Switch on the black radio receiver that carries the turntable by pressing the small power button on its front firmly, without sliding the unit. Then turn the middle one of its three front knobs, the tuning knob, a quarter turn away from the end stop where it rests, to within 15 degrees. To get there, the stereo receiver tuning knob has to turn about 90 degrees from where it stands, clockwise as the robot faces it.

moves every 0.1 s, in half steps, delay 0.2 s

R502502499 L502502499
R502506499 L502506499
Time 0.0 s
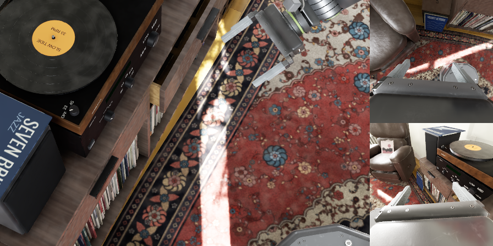C565 R543786418422543455447492584110e636711442 L511790228473595516538495592110e593766225

R502518499e498508504 L502518499e496514498
R502534499e496524505 L503534498e496532498
R502546499e497538502 L502546499e499542498
R501552497e499544498 L502550499e500540500
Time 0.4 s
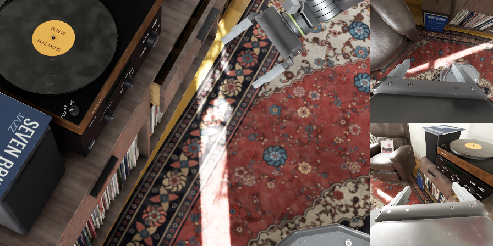C565 R543790418422543455447492584110e636715441 L511794228473595516538495592110e593769225

R501550497e499542498 L502550499e500540500
R502542499e498532504 L502544499e496538498
R503540501e496530505 L502540499e496538498
R502540499e496530505 L502540499e496538498
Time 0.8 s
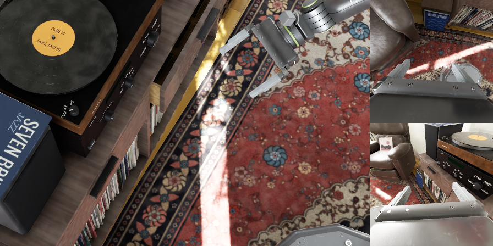C565 R543801418422543455447492584110e636726441 L511805228473595516538495592110e594779225

R502540499e496530505 L502540499e496538498
R502540499e496528505 L502538499e496538498
R502532499e494520509 L502530499e494536495
R502516499e493504512 L502516499e493524493
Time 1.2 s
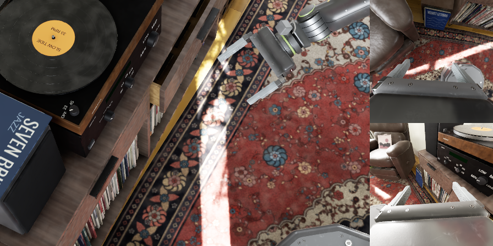C565 R543810418422543455447492584110e636734441 L511813229473595516538495592110e594788225

hold
hold
hold
hold
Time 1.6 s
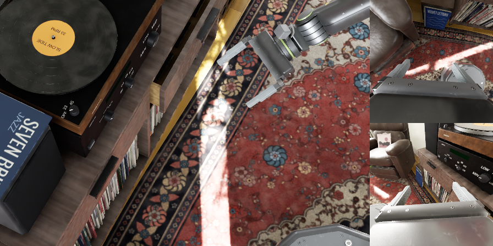C565 R543811418422543455447492584110e636735442 L511815229473595516538495592110e593791225

R490506492501502502460
R475508485505506504460
R457512473506512505460
R441514460507516507500
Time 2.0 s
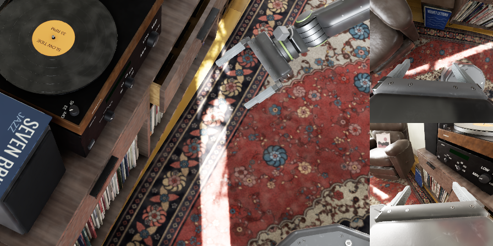C565 R539812416420542458450489586110e636738441 L511815229473595516538495592110e593791225

R430516451506524508500
R424516445503530508460
R424516445499534506460
R427514446497536502460
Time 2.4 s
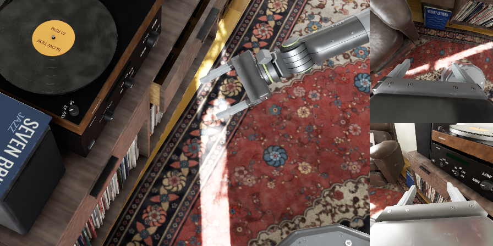C565 R525815407412539474465484593066e636758430 L511815229473595516538495592110e593791225

R429516447494534499460
R431516448493534497463
R430520451494534492500
R430522454494532487500
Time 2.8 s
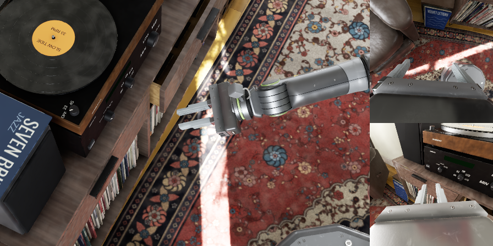C565 R506819394408539500495489599001e629781409 L511815228473595516538495592110e593791225

R427526458496530483500 L502502499
R425530462498528479500
R427532468502524474500
R433532473505520472500
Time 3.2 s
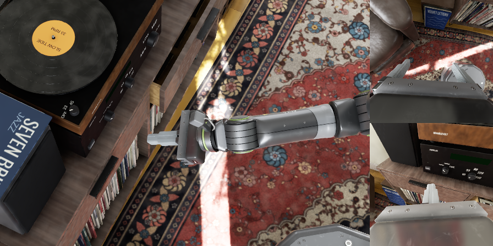C565 R492824385414549516514491599000e611794388 L511815228473595516538495592110e593791225

R444530482506516474500
R456524489506514477500
R471516493505510482500
R483510497505506489500
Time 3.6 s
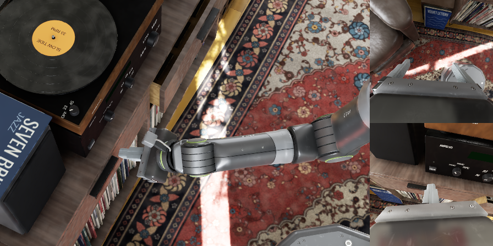C565 R478830381429564529524483596000e590797378 L510815228473595516538495592110e593791225

R493506500
hold
R502502499499500498500
hold
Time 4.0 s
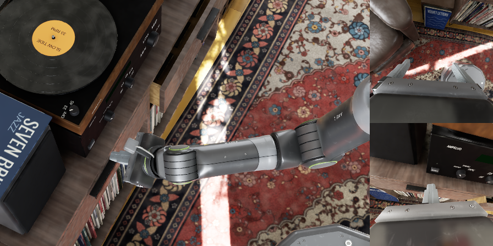C565 R476831380433566533526479594000e585796376 L511815228473595516538495592110e593791225

hold
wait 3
R504502502
hold
hold
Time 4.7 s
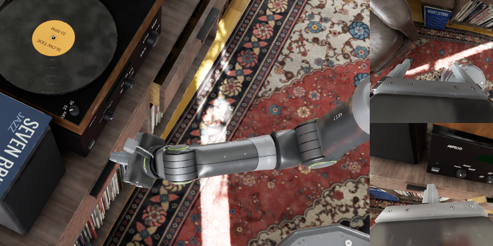C565 R476831380433567532525480595000e585796376 L511815228473595516538495592110e593791225

hold
R492506506
R480512514
R467514523
R458514527500502500500
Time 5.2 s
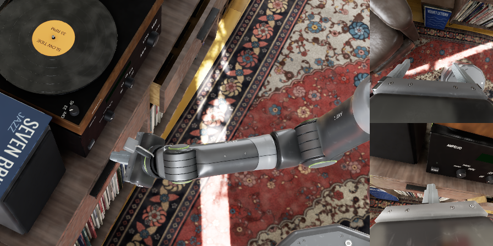C565 R474832382433567532525479595000e583796377 L511815228473595516538495592110e593791225

R460510523
R470504516
R481500511
R487500509
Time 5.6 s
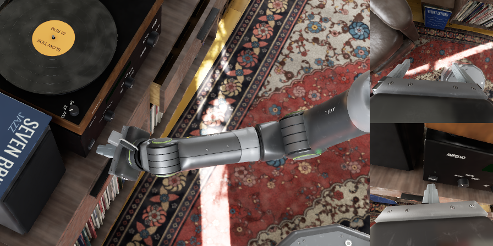C565 R466835386434567533526479594000e574793380 L510815228473595516538495592110e593791225

R489500505
hold
hold
hold
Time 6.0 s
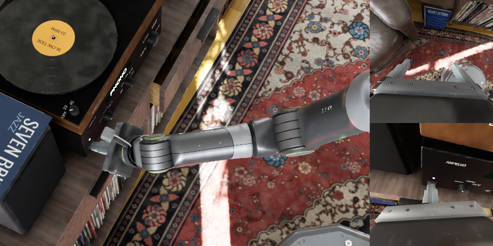C565 R464835387434568533526480594000e573792381 L511815228473595516538495592110e593791225

R504498499502500503540
R518496498506500501540
R539496500515502497540
R559496505524504493540
R573492518529504490538
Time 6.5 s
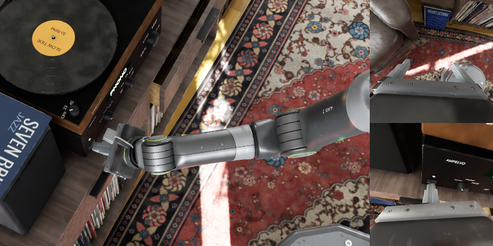C565 R467834387434566535526476593010e576794379 L510815228473595516538495592110e593791225

R575490536532506490500
R570490549534506489500
R561490557534506489500 L500502500
R554492565534508489500
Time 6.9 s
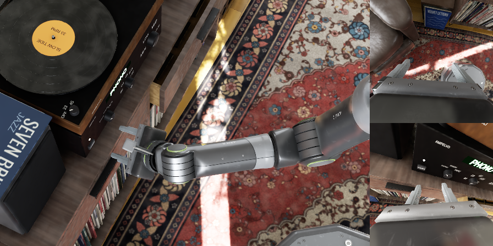C565 R482832393441561552527454585056e588797377 L511815228473595516538495592110e593791225

R549494571534508489500
R536496577534506489500
R521500580534506489500
R497502577534506489500
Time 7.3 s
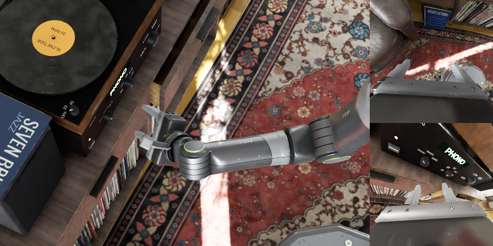C565 R494830408449550570526432568056e594796382 L511815228473595516538495592110e593791225

R477504569530506491500
R465502551524504493500
R460502534517504493500
R466502521
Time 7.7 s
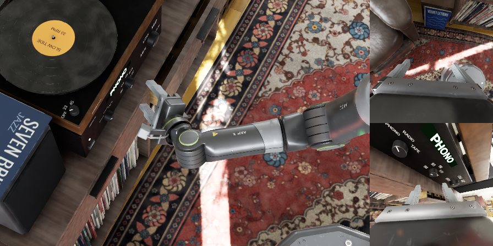C565 R491830424455535582523416549056e585794386 L510815228473595516538495592110e593791225

R476500514
R490500507
R498502501
hold
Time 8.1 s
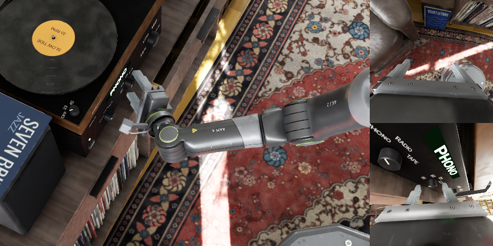C565 R484830429457532585521413544056e578793387 L510815228473595516538495592110e593791225

hold
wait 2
R501500497
hold
hold
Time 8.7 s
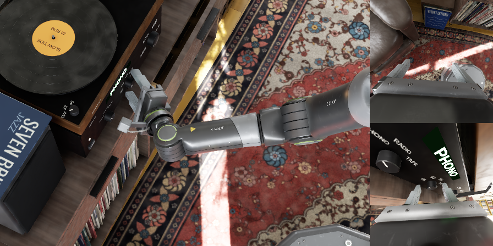C565 R484830428457532584521413544056e578793387 L510815228473595516538495592110e593791225

R502502499
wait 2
R500500500501500502460
R500500500500500500460
R502500499500500500460
hold
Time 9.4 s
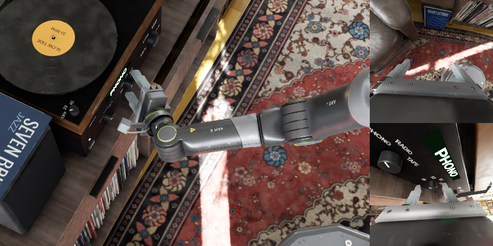C565 R484830428457532584521413544056e578793387 L510815228473595516538495592110e593791225

R502502499497500502500
R500502500491500504460
R500502500484500509470
R501506497476500511500
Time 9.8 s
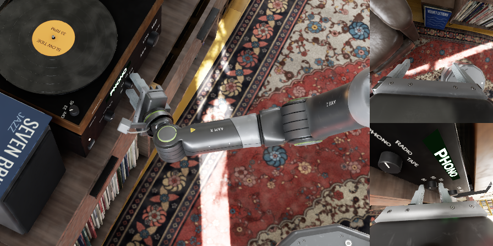C565 R484830428457534584523414546025e578793388 L511815228473595516538495592110e593791225

R502506499469498514500
R502506499467498515500
R501506497467500515500
R501506497465500517500
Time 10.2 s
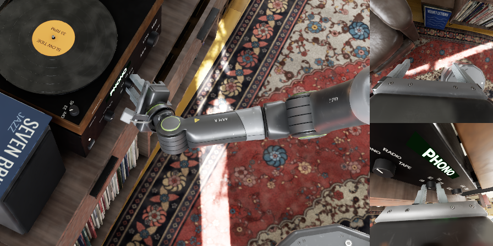C565 R484830428453544576529426561025e582792393 L510815228473595516538495592110e593791225

R501506497465500517500
R501506497465500517500
R501506497467500515500
R501506497467500515500
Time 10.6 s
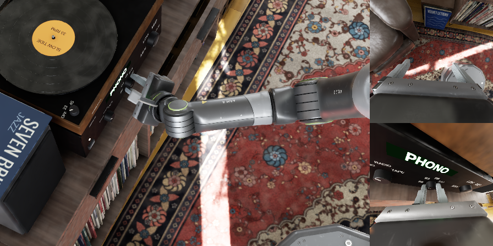C565 R484830428446557562538451578025e586789401 L511815228473595516538495592110e593791225

R501506497465500517500
R501506497465500517500
R501506497467498515500
R501506497467498515500
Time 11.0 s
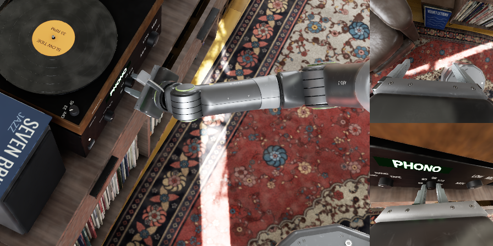C565 R484830427439564547543477587025e590786408 L511815228473595516538495592110e593791225

R501506497467500515500
R501506497465500517500
R501506497465500517500
R501506497465500517500
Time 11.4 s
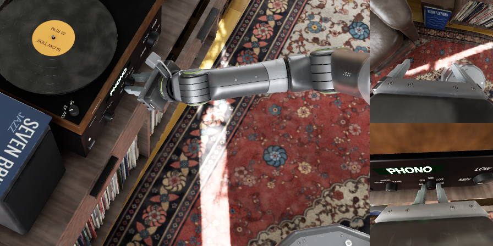C565 R484830427430565531544504590025e594782415 L511815228473595516538495592110e593791225

R501506497465500517500
R501506497467498515500
R501506497470498513500
R501506497474498511500
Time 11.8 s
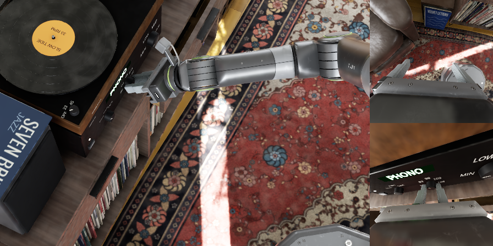C565 R484830427422561514541532585025e597778420 L511815228473595516538495592110e593791225

R501506497478500507500
R501506497486500505500
hold
hold
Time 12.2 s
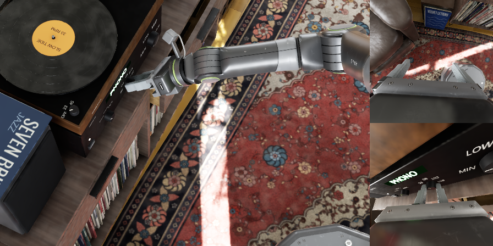C565 R484830427418557505538547580025e598777422 L511815228473595516538495592110e593791225

R501506497499500498540
R502506496499500498540
R504506495499500498540
R508506494499500498540
R515504490500500500540
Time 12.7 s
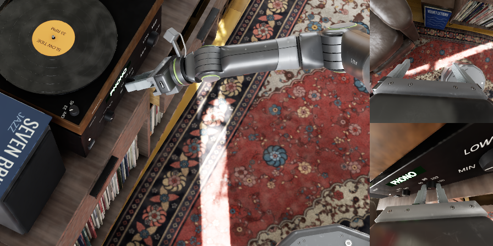C565 R484831426418557504538549579036e598777422 L510815228473595516538495592110e593791225

R527496486500500500526
R547486477
R565478470
R569468467
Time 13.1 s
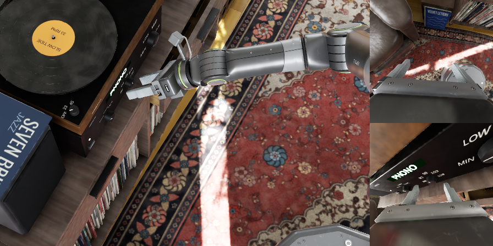C565 R490830423418557504538549579065e604776423 L510815228473595516538495592110e593791225

R563460469
R545468477
R527480486
R513492494
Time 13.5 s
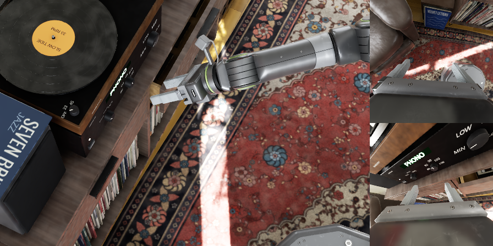C565 R504821417418557504538549579070e617771426 L511815228473595516538495592110e593791225

L502502499
hold
hold
hold
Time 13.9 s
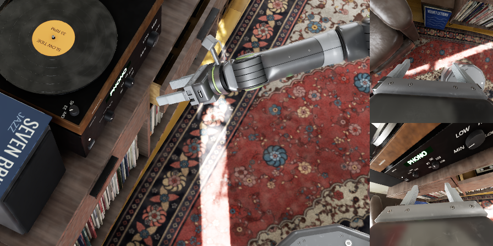C565 R504821417418557504538549579070e618770427 L510815228473595516538495592110e593791225

hold
hold
hold
hold
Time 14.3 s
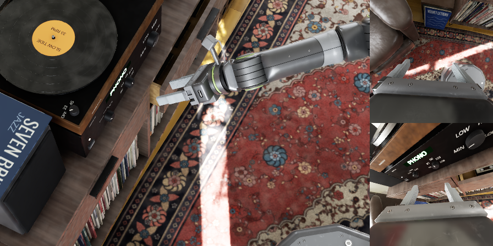C565 R504821417418557504538549579070e618770427 L511815228473595516538495592110e593791225

hold
hold
hold
hold
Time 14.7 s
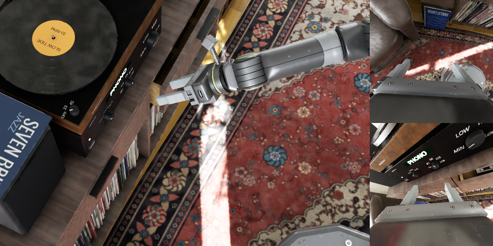C565 R504821417418557504538549579070e618770427 L511815228473595516538495592110e593791225

done
